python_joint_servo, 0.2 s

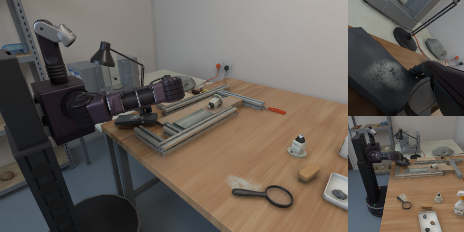R joints 102 33 -115 131 44 -53 69, 411 10 32, 8 -2 -100, 68 73 4, 81, tips 12 -8 103, 17 92 103, 3 89 105, -11 89 102, -23 84 88. Torso joints 504. Camera -123 -846 552, 59 67 -46, 74 -67 -3
arm.servo_j([1.774, 0.582, -2.004, 2.291, 0.771, -0.919, 1.206])
arm.gripper.move(0.081)
arm.move_thumb(0.012, -0.008, 0.103)
arm.move_index(0.017, 0.092, 0.103)
arm.move_middle(0.003, 0.089, 0.105)
arm.move_ring(-0.011, 0.089, 0.102)
arm.move_little(-0.023, 0.084, 0.088)
torso.move(0.504)

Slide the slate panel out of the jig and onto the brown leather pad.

arm.servo_j([1.733, 0.532, -1.980, 2.317, 0.739, -0.987, 1.288])
arm.gripper.move(0.071)
arm.move_thumb(0.014, 0.029, 0.105)
arm.move_index(0.017, 0.065, 0.108)
arm.move_middle(0.003, 0.078, 0.105)
arm.move_ring(-0.010, 0.080, 0.103)
arm.move_little(-0.024, 0.086, 0.087)
